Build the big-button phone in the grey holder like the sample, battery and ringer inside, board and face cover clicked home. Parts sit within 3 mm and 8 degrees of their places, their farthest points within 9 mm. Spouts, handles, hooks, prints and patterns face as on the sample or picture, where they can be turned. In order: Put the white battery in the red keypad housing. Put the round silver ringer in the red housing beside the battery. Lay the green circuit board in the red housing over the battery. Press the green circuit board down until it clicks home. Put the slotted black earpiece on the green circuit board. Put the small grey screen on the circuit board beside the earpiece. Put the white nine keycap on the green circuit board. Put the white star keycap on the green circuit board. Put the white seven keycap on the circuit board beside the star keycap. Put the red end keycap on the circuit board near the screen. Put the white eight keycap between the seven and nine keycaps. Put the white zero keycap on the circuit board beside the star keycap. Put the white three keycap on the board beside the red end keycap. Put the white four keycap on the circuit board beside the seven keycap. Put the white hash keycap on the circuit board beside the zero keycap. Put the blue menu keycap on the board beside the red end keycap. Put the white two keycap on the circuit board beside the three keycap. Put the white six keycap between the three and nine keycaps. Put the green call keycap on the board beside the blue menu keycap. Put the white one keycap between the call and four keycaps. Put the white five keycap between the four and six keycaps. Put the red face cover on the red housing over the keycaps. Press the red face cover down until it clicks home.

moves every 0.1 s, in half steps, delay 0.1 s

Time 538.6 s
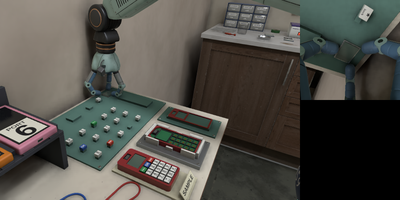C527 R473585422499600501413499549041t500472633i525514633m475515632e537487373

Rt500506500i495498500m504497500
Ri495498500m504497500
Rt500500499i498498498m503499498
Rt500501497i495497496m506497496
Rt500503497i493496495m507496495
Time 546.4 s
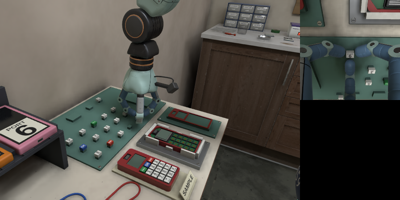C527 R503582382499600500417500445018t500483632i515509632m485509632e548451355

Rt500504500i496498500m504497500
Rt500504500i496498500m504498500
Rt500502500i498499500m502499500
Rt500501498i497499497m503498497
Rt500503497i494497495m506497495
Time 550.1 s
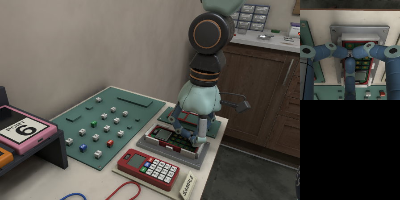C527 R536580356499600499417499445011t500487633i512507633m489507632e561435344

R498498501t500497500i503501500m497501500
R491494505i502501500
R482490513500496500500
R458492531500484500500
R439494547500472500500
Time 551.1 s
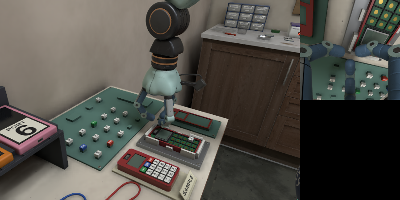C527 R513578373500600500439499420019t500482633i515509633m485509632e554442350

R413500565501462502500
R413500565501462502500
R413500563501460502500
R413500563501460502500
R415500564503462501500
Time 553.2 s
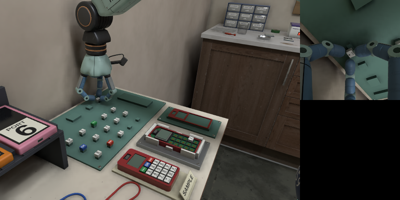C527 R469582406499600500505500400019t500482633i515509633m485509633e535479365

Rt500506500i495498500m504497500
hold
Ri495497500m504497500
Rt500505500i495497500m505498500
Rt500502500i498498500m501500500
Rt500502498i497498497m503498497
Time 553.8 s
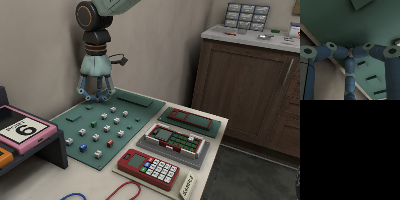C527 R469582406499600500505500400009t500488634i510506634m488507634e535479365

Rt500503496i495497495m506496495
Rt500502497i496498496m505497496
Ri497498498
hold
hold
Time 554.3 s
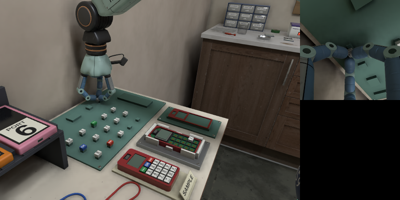C527 R469582406499600500505500400009t500487633i510506632m488506633e535479365

R501490497
R508480493
R526474477
R545474460
R562480444499498498500
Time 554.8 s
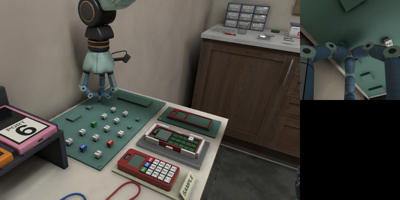C527 R473578403499600500505500400009t500487633i511506633m489506633e537474364

R572492436
R577498432500498500500
R579500432500498500500t500504498i496498497m504497497
R579500432499498498500i495498496m505496496
R577500432
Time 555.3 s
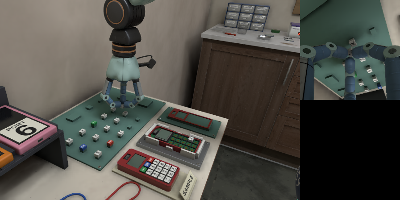C527 R493576385498600501507501400009t500488633i510506633m489506633e546453356

R577500432499498498500i496498497
R575500433i495498497
R576500431499498498500t500504497
R579500432
R577502432497498499500
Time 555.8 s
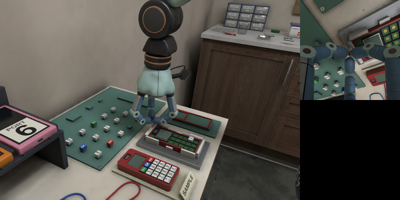C527 R514577367499600501509501400009t500488633i510506633m489506633e554441347

R575502433
R569500440499498498500
R559502448
R542504463
R524504478
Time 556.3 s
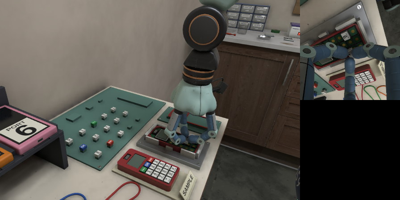C527 R532577350499600500510500401009t500488633i510506633m489506633e561434340

R511502489
hold
R500500500
hold
hold
R500506500500502500500
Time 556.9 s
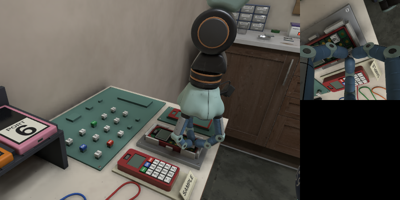C527 R534577348499600500510500400009t500488633i510506633m489506633e562433339

R499510498500506500500
R499510498
R500508500
hold
hold
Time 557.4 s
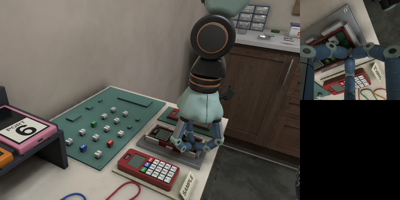C527 R534580348499600500507500400009t500488633i510506633m489506633e560434340

hold
Rt500502499i498499499m503497498
Rt500499500i499500500m501500500
Rt500498500i502501500m498501500
Rt500497500m497502500
Ri503502500m498501500
Ri502501500
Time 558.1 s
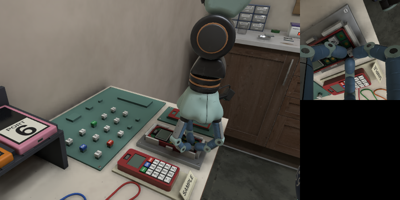C527 R534580348499600500507500400013t500485633i512507633m487507633e560435340

R494498502500502500500t500497500i503502500m498501500
R487490505500504500500
R467488510500518500500i502501500
R443490519500540500500m499501500
R422494525500556500500
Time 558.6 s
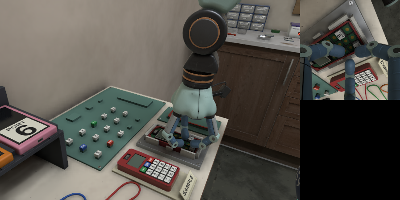C527 R527578351499600500492500400019t500482633i515509633m485508633e559435340

R413498529500564500500
R407500531500568500500
R405500532500570500500
R411502529501566502500
R414506528501562502500
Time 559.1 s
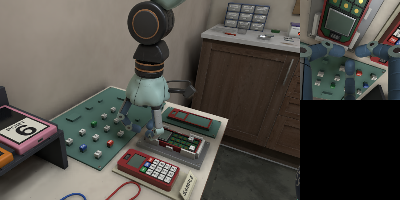C527 R505577358500600500440500420020t500482633i515509633m485509633e552442342

R433510521501552502500
R462514512501534502500
R483512506501518502500
R494508502500508500500
hold
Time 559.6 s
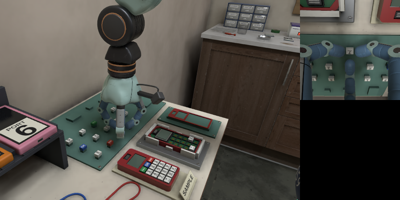C527 R492580362499600500416500445020t500482633i515509633m485509633e544450344

R500500500
hold
R500502500
R500508500
R500512500
R500512500
R500508500
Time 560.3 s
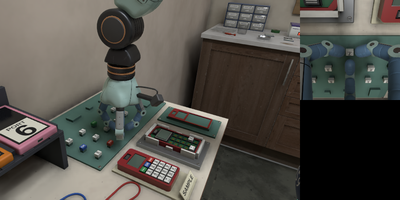C527 R492582362499600500416500445020t500482633i515509633m485509633e543451345

hold
hold
Rt500505500i496497500m505497500
hold
Rt500505500i496497500
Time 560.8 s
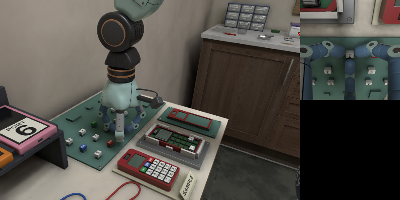C527 R492583362499600500416500445016t500484633i514508633m486508633e543451345

Rt500505500i495498500m505497500
Rt500502500i498499500m502499500
Rt500501499i497499498m503498498
Rt500502497i495497495m505497495
hold
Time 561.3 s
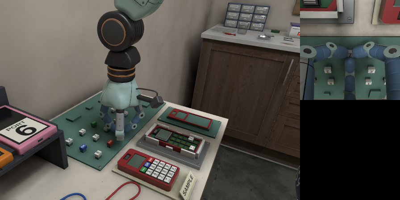C527 R492582362499600500416500445009t500488633i511506633m489506633e543451345

hold
Ri496498498m504498498
hold
R500498500
R502490499i496498497m504498497
R509480496
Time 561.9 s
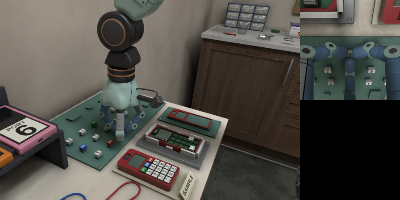C527 R492582362499600500416500445009t500487632i511506633m489506633e543451345

R533472490
R556470483
R576480475
R591492470
R596500470
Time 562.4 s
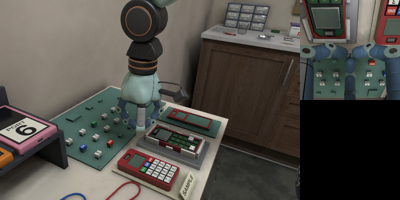C527 R506576358499600501416499445009t500487632i511506632m489506633e551442342

R596500470
R590502472i495497497m505497497
R574504476
R551506483
R530506489
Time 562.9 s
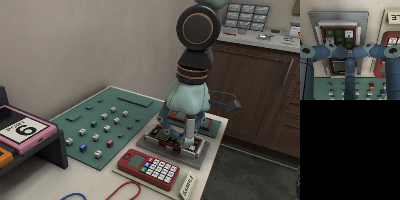C527 R529577350499600500416499445009t500487632i511506633m489506633e560434339

R515504494i495497496
hold
hold
hold
R500506500
R500510500500502500500
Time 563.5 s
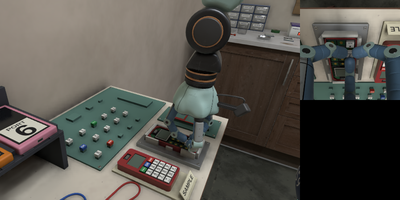C527 R532577349499600500416500445009t500487632i511506633m489506633e561434339

R498510501
R498508501
R500506500
hold
hold
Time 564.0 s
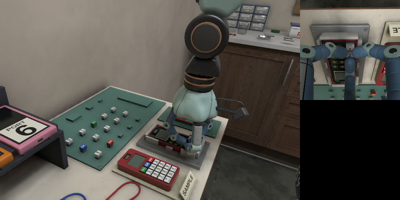C527 R532580349499600500416500446009t500487632i511506633m489506633e559435340

hold
Rt500502499i497498498m503499498
Rt500501500i499500500m501500500
Rt500498500i502501500m498501500
Rt500497500i503502500m497501500
Rm497502500
hold
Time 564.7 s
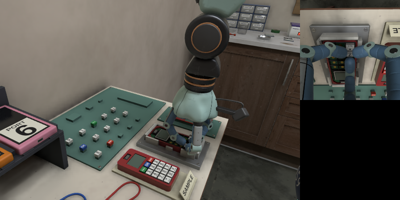C527 R532580349499600500416500446013t500485632i513507633m488507633e559435340

R496496500t500498500i502501500m497502500
R487490500
R467488502i501501500
R442490505
R419494505500498500500
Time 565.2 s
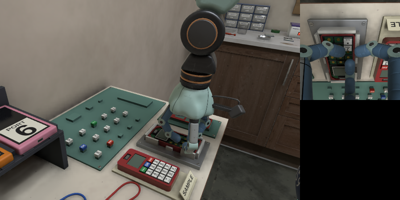C527 R528578349499600500416500446019t500483633i515508633m485509633e559435339

R404498506
R398500507
R398500507
R401502505
R410506506501498502500
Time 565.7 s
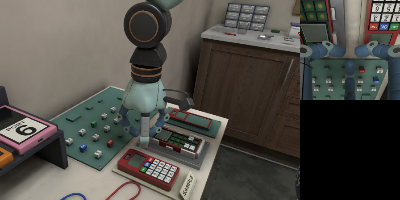C527 R503577351500600500416500445019t500483632i515509633m484509633e550442339

R431510505
R458516503
R482514503
hold
hold
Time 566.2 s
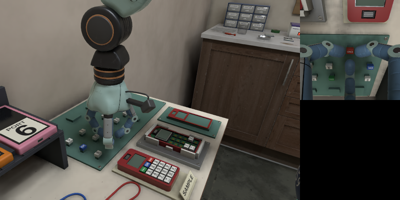C527 R487580352500600501417500445019t500483632i515509633m484509633e542451339

hold
R500506500
R500512500500502500500
R500512500500504500500
R500510500
